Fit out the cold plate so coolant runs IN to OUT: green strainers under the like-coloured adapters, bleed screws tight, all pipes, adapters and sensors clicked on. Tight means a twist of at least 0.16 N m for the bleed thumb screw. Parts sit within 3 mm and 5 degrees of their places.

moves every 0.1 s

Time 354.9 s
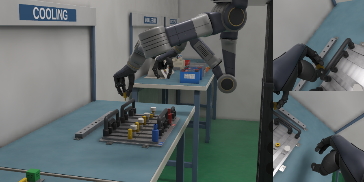C511 R533569698499600500404499527034t515523625i524571625m506572625r490540566l479539559e609575685 L490582652499600501577501436007t515466624i524447625m507441625r490458557l478458552e516521555

L547505526499505500500t500495499r500499500
L546508525499504499500i500501500r500500501l501501501e496513525
L545513524500504499500e498515526
L542519523500505500500m500503499e500517526
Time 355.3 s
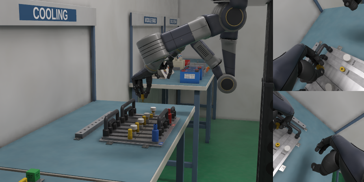C511 R533569698499600500404499527034t515523625i524571625m506572625r490540566l479539559e609575685 L508586662500600500573500432008t515466624i524446625m506441625r490458557l479459552e514527566

L533522517500504500500r500500501e502516521
L520521510500503500500e504514513
L510515504e504510505
L504506501e501503500
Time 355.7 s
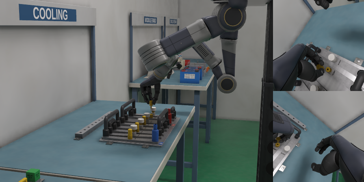C511 R533569698499600500404499527034t515523625i524571625m506572625r490540566l479539559e609575685 L518595667500600500570500428008t515466624i524447625m506440625r490458558l479459552e516534572

hold
hold
hold
L500505500
L500511501
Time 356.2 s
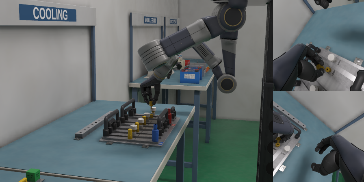C511 R533569698499600500404499527034t515523625i524571625m506572625r490540566l479539559e609575685 L518596667500600500570500428008t515466624i524447625m506440625r490458558l479459552e516534572

L501513501
L501511501
L501508500
L501505500501500501500
